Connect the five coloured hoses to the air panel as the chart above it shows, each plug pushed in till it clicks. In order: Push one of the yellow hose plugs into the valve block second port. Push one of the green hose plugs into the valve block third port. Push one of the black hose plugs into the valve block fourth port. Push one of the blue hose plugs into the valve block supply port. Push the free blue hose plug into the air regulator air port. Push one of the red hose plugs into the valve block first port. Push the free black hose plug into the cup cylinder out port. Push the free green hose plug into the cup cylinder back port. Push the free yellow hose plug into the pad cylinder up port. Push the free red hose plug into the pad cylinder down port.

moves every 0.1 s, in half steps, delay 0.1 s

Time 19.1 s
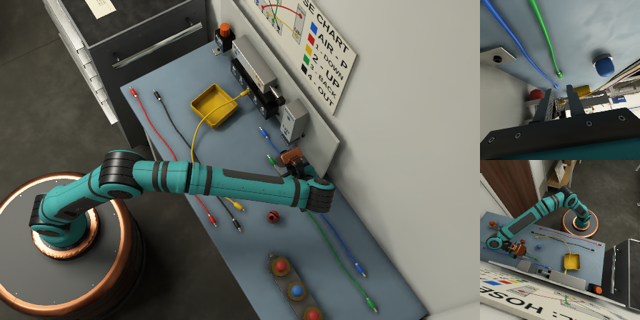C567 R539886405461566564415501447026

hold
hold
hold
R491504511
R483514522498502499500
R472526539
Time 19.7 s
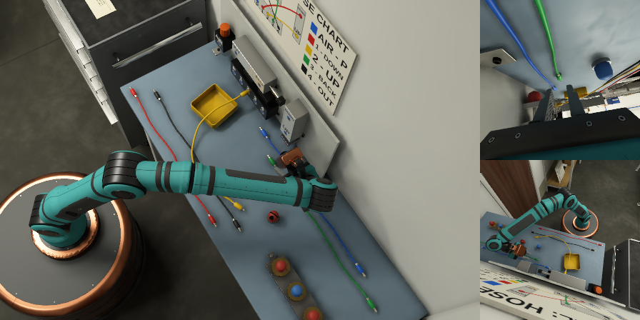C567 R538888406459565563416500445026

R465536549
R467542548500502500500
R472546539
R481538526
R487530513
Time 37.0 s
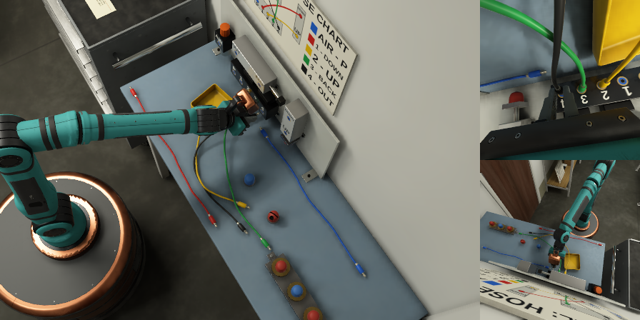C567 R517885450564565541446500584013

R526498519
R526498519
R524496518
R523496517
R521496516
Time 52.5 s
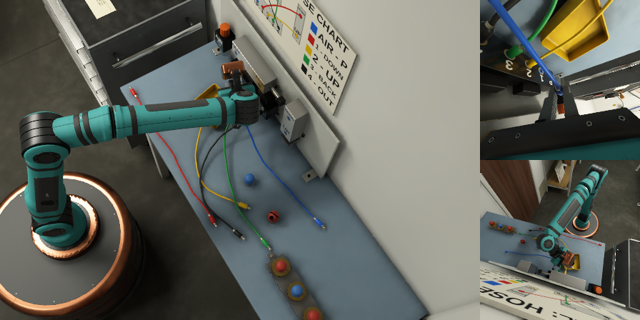C567 R495867473487566574402500482013

R446534609500556500500
R453534589500558498500
R460532568500556498500
R465530547502556498500
R472526528502556498500
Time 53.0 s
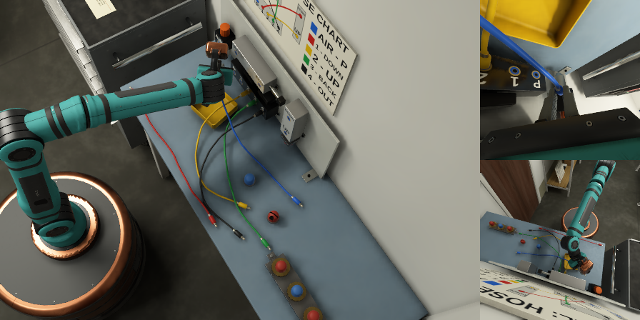C567 R486874492514566574402500518013

R479522507502556498500
R484520490499558498500
R489518472500556500500
R494518459500556500500
R495516450500556500500
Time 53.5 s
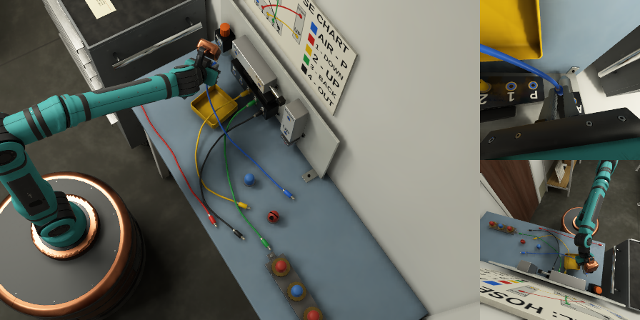C567 R483878493539566565415500552013

R499516448499556498500
R505516451499556498500
R513522461499552499500
R532522484500542497500
R549524507501532498500
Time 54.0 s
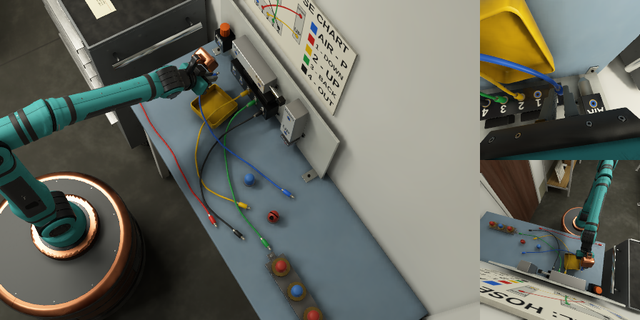C567 R483882484559566547438500579013

R553518522
R545510523500512500500
R528502516
hold
hold
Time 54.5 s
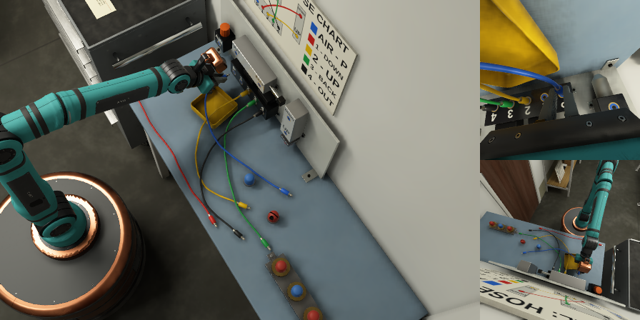C567 R492885487564565540448500585013

hold
hold
R507498504
R515498509
R524498515
R527496517
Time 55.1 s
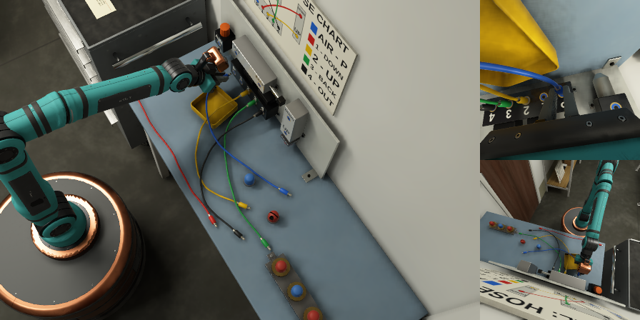C567 R493885488565565539448500585013

R527496517
R526498516
R526496516
R524496515
R522496514
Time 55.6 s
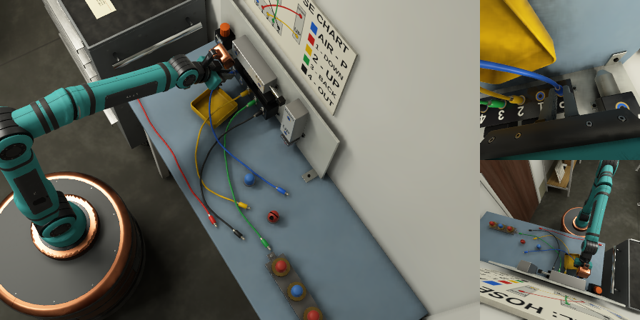C567 R497885491564567539448500585013

hold
R509496505
R502496501
R497496498503500495500
R495496497
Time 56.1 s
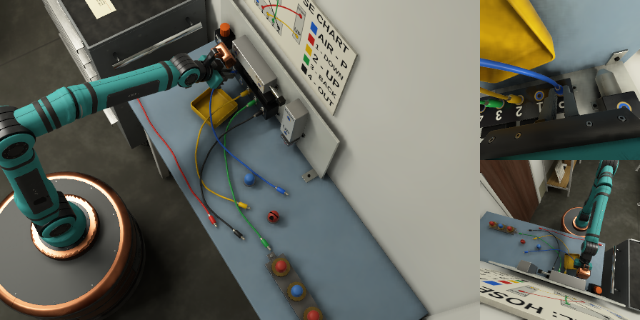C567 R498885491564566539448500585013

R495496497
R495496497
hold
hold
R495496497500500500513
hold
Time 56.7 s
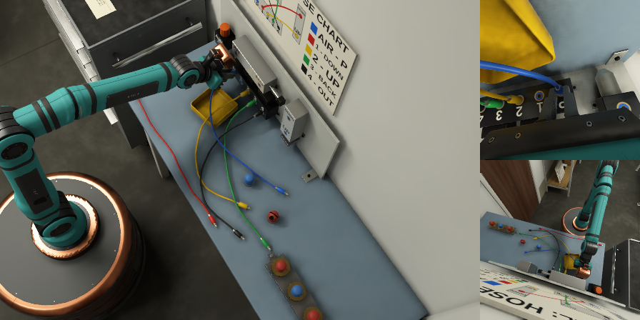C567 R498886491565565540448500585015

hold
hold
R493490496
R483474490
R477456469500504500500
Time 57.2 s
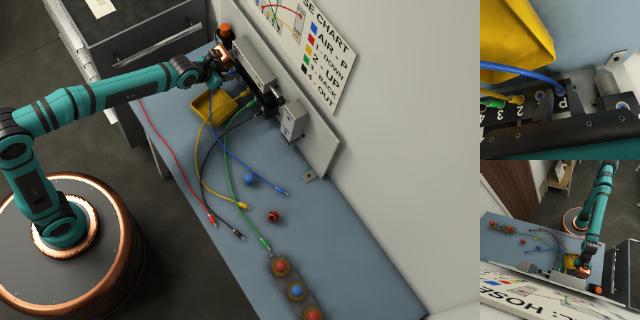C567 R497885490565565539448500585026

R478442440500512500500
R496444406500524500500
R520458379500536500500
R541472363500544500500
R554484355500550500500
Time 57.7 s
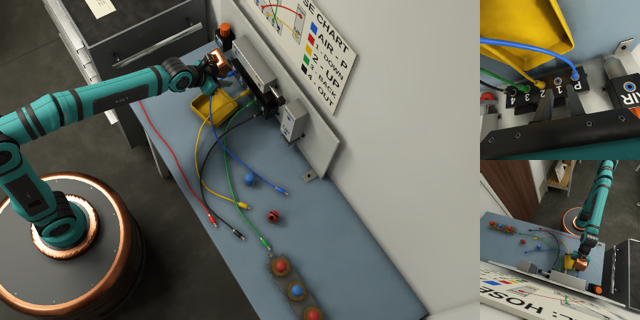C567 R497876474570565530461500592026

R560486349500552500500
R560486347498552499500
R559486346498552499500
R558486347498552500500
R558488347498554500500
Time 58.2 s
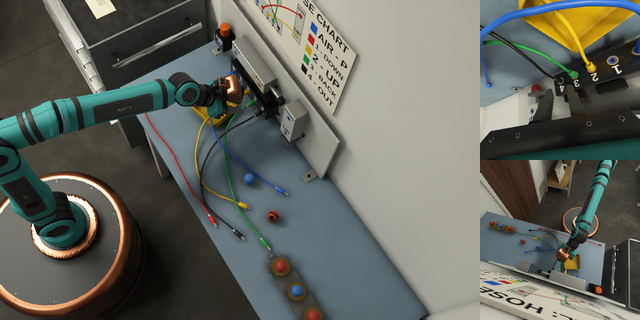C567 R508874446575566506493500600026

R558488346498554498500
R557488346498554498500
R557486348500552498500
R553490352500552500500
R550496362500552500500
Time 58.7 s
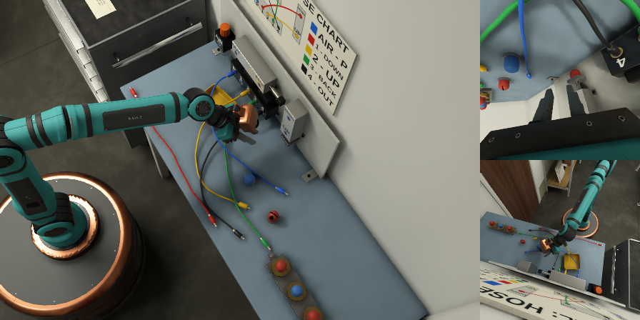C567 R520872418573566481526499597026

R539504382498550501500
R527514413497546499500
R516518444497536499500
R506520471497526499500
R502516487498516501500
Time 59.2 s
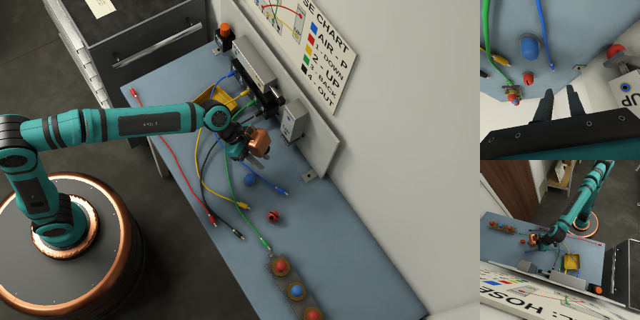C567 R525875401565566462551500586026

R499508494500510500500
hold
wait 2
R498498501
hold
hold
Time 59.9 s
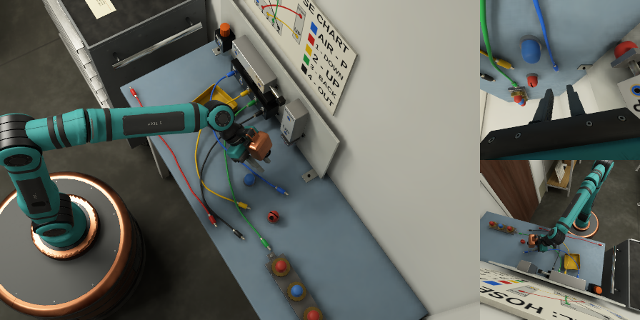C567 R526876400563566459555500584026

R506508494
R516522485
R532544469
R546564458
R555574450
R558580450499498498500
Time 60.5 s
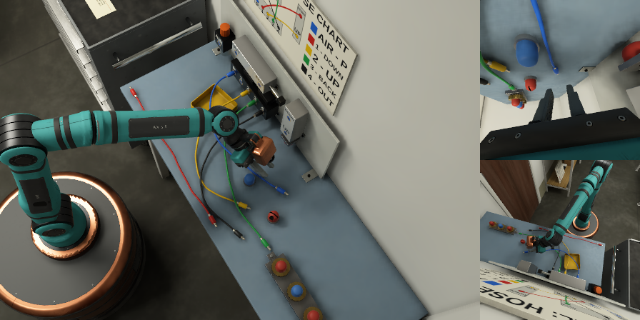C567 R531883396563566459555500584026

R549576458
R538566466
R525550479
R513536487500500500500
hold
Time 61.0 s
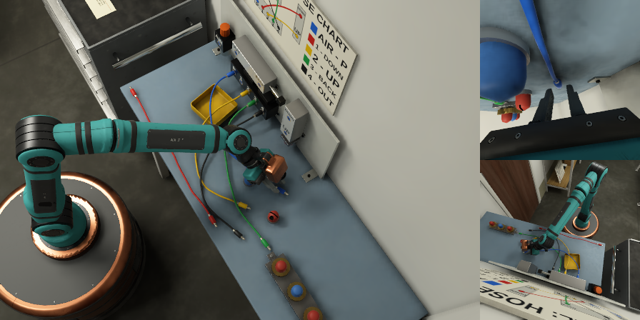C567 R539896389564565459554500584026

hold
hold
hold
R498498501500500500474
hold
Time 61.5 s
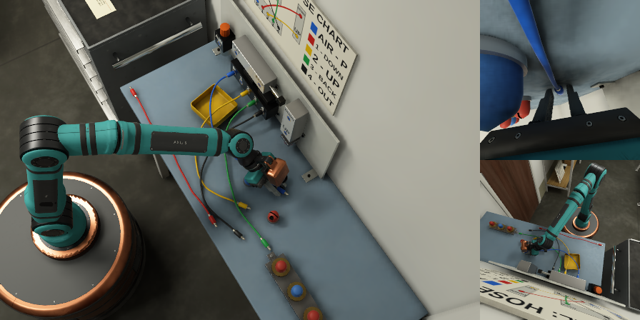C567 R540899389563566459554500584025

hold
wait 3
R498476501500494500500
R499454503500488500500
R502420506500476500500
R504396510502466499500
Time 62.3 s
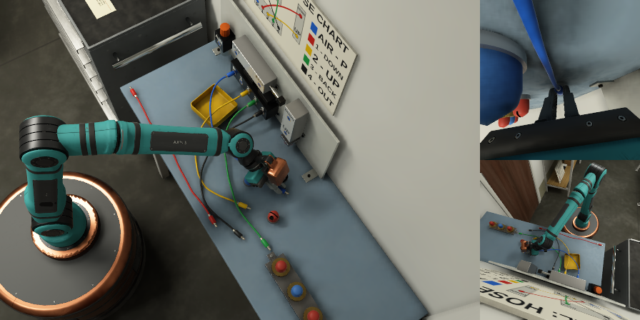C567 R540896389565566461551500586013

R507384512502456499500
R512380514501450497500
R511382515499446498500
R513386517499446498500
R509386518499446498500
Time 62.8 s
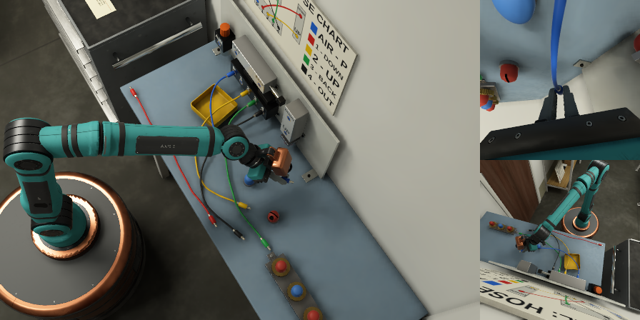C567 R542875391573566481525500597013

R509384521502446498500
R502386528500446498500
R495388537500444498500
R484388552500444498500
R474390565500444498500
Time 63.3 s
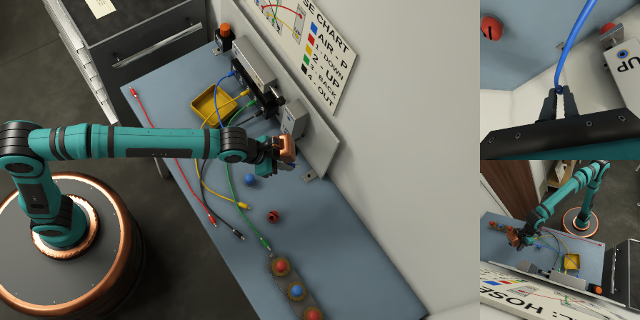C567 R543855396575566507490500600013

R461394583502446500500
R448400602502448500500
R437412615502452501500
R426422625500458500500
R420436627500464500500
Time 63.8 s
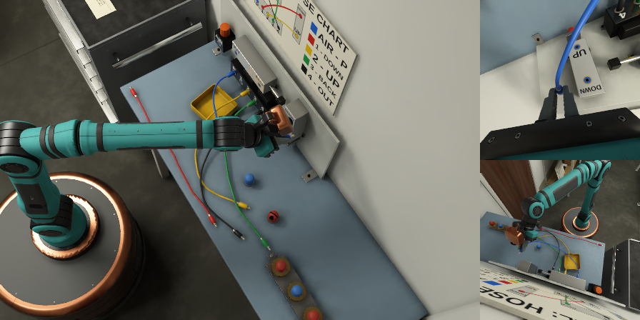C567 R536836413569565531458500591013

R415448632500468500500
R412460632500472500500
R411472633502476501500
R408486633502480501500
R406496632502484501500
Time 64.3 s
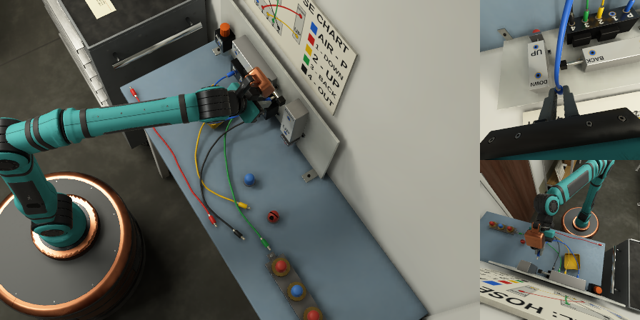C567 R521828437562565544442500581013

R405510629
R405522626499492502500
R406536622500496500500
R407548615500500500500
R409560609500504500500
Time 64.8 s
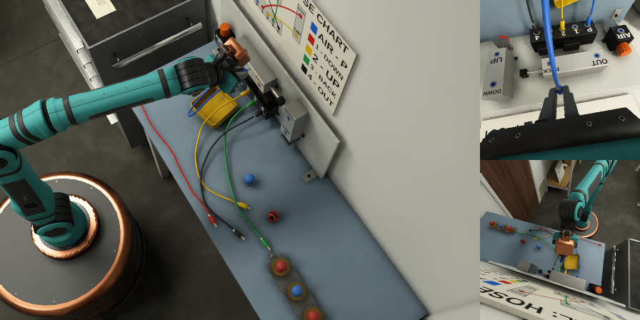C567 R504831461559565547437500578013

R410570605500508500500
R414580598500510500500
R416588594502514501500
R417592590502514501500
R418596589502516501500
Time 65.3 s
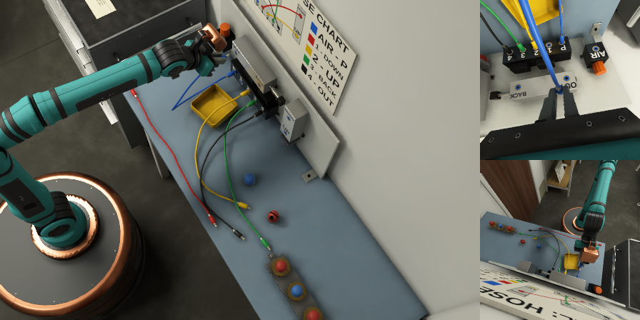C567 R488845481562565544442500582013

R418596587500516500500
R421596587500516500500
R433596588
R453592586500504500500
R488574576502496501500
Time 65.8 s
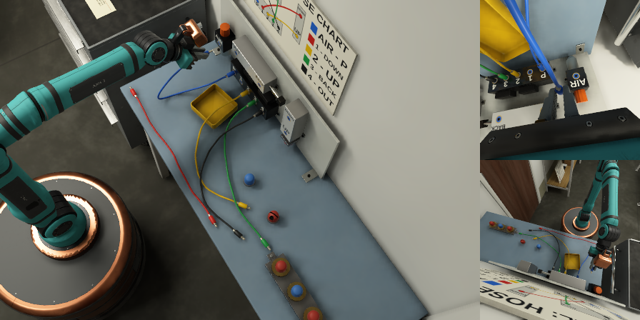C567 R474864497566565537450501587013

R522552563502490501500
R539528545502490501500
R538512530
hold
R512498507
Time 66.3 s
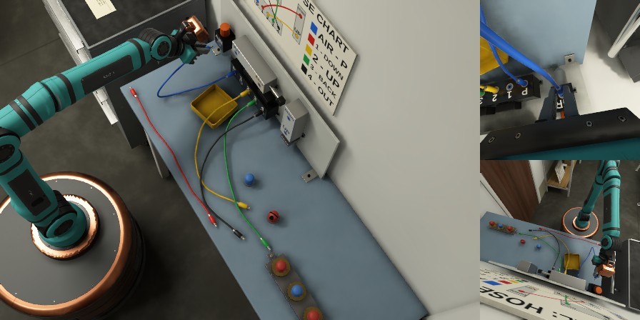C567 R477873508564566540447500585013

hold
hold
hold
hold
R504498500
R511498502
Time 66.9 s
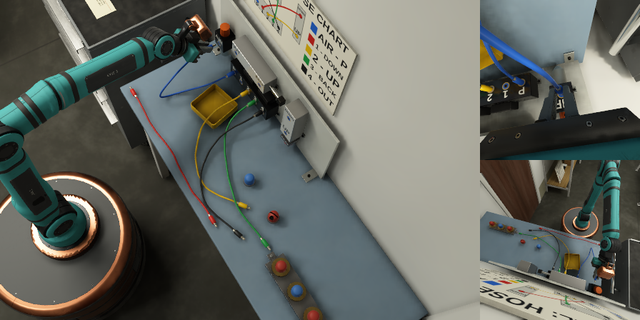C567 R479873509564565541446500584013

R519498507
R525498513
R528496516
R529498518
R528496516
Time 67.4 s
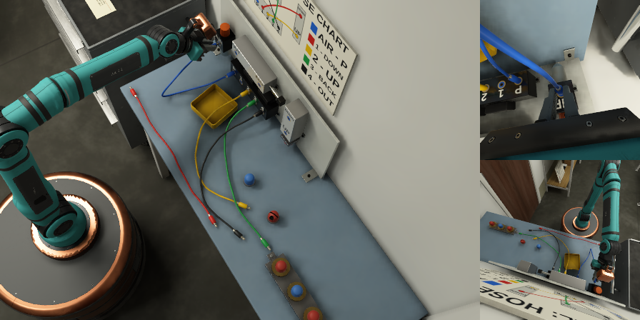C567 R483873511563566541446500584013

R528498516
R525498513
R520498510
R508496503
R503496499
R497496498
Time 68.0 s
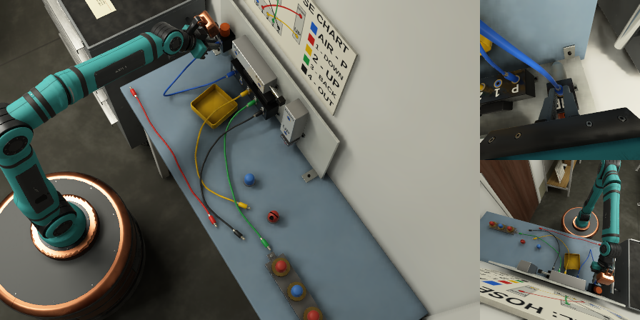C567 R484873512563567540446500584013

R494496494
hold
hold
R496496495
hold
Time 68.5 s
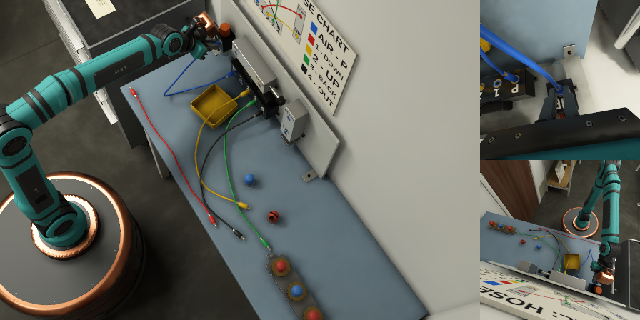C567 R484873512564565541446500584013

hold
R496496495500500500513
hold
hold
R498498499
R493490496
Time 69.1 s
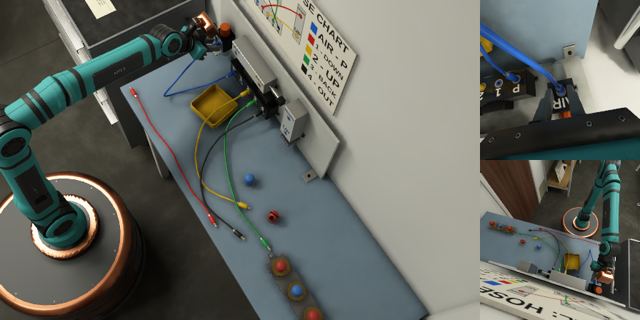C567 R484873511564565541446500584026

R481472488
R460458474500494500500
R435454461500480500500
R420466451500466500500
R412486448500456500500
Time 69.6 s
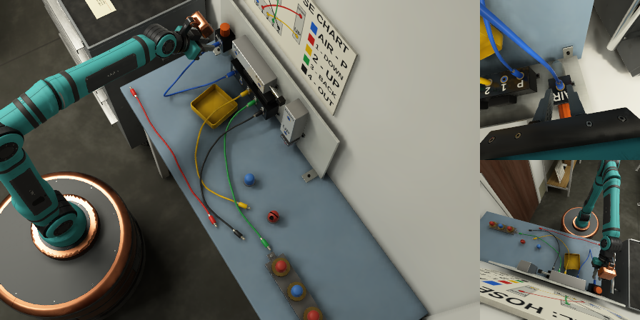C567 R476867507561565545440500580026

R415506449500450500500
R416518450500446500500
R417522451500444500500
R417520451500442500500
R418520450500442500500
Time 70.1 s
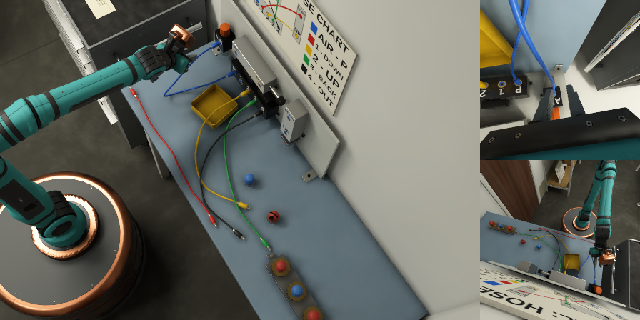C567 R461870497542566562417500556026

R416520450500442500500
R414522450501442502500
R413522448501442502500
R415524447501442502500
R415522446500442500500
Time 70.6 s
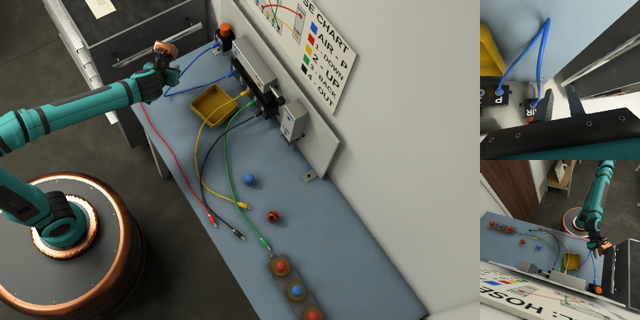C567 R445874488517565574402500522026

R414524445500442500500
R415524444500442500500
R414524442498442502500
R416524442498442502500
R420526446498442502500
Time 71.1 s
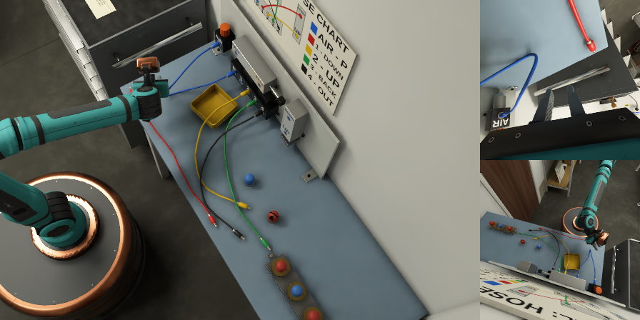C567 R429879478489565575401501485026

R427532448498444502500
R440534458498446502500
R454534467498452501500
R470530478499460502500
R482526485499470502500
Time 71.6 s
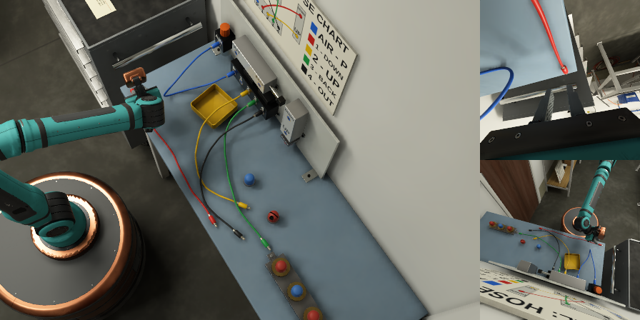C567 R418885470466565567411501454026

R490518493499480502500
hold
hold
hold
hold
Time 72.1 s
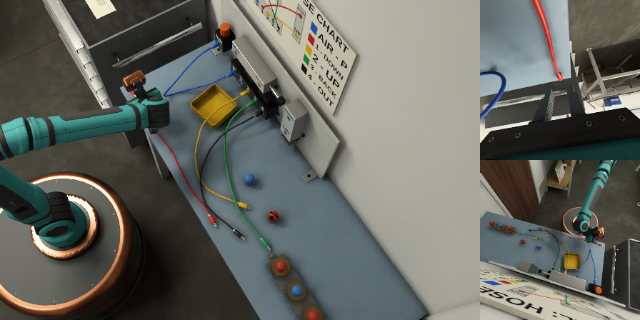C567 R417887470459565564416500446026

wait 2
R492506509
R485514519
R475528536
R468538546
R468546546
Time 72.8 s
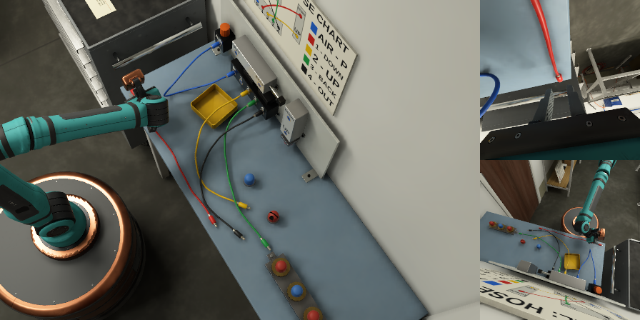C567 R415891474459566564416500446026

R473546538
R482540524
R490530512
hold
hold
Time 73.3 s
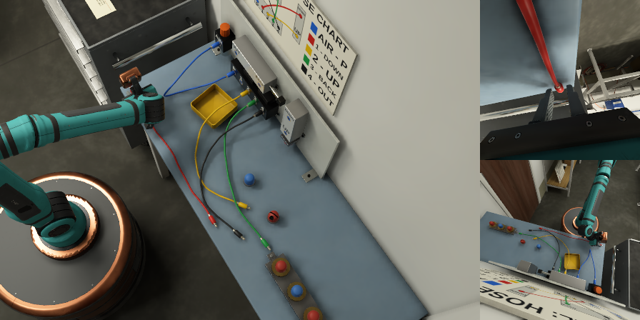C567 R411898479459565564416500446026

R498502499
hold
R498498499500502500474
R498498499
hold
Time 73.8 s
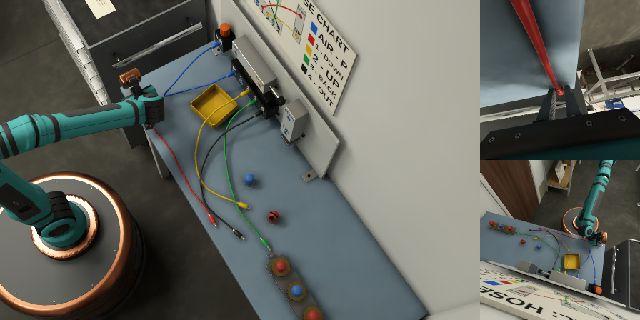C567 R411899479460565564415500447014

hold
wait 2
R499478497
R504456490
R516436463500498500500
R534430431
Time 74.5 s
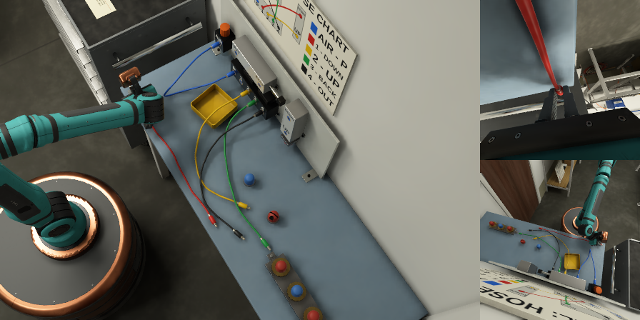C567 R412894478460565564415500447013

R549438399500496500500
R560450379
R569458369
R579462370498502499500
R596460388498510499500
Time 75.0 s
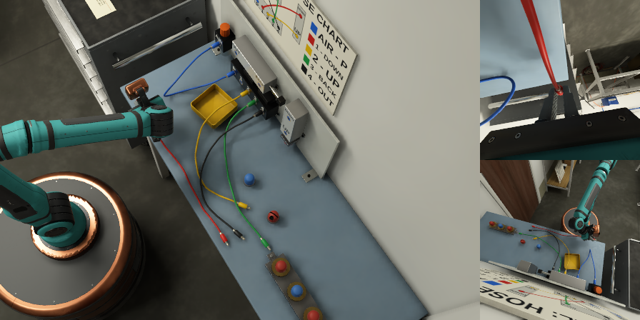C567 R423884457459565564416500446013

R613456413498522499500
R625452458497534501500
R629452497500544500500
R624456535500550500500
R619460557501554498500
